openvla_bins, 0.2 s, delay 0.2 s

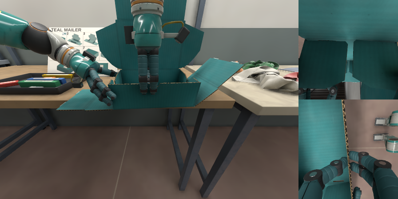R -2 -31 263, 1 87 49, 3 49 -87, 0, tips 0 -7 145, 12 7 146, -12 8 146. L -98 -43 338, 81 49 32, -4 -50 87, 126, tips 0 94 133, 12 -92 135, -12 -92 135. Base. Head 0 28. Camera 962, 0 -88 -47

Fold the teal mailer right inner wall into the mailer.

129 109 118 128 128 128 12 128 125 128 128 131 128 128 130 128 128 128 129 128 128 128 254 128 128 128 128 128 128 128 128 128 128 128 128 128 128
